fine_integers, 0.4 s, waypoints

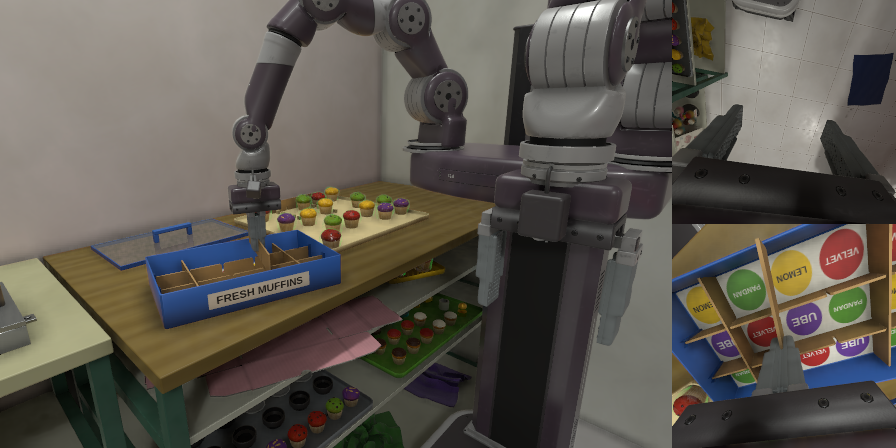R 386 -395 84, 0 0 -100, 91 -41 0, 2. L 466 175 172, 0 0 -100, 0 100 0, 94. Base. Camera 849 275 358, -69 -66 -28, -69 72 -2
38559,-39454,8373,26372,17054,-59,216,46633,17480,17238,-1,-31396,-25,9400,0,0,0

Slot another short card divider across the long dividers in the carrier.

38549,-39456,7998,25108,18898,-67,0,46640,17490,17230,-1,-31403,-15,9400,0,10,5
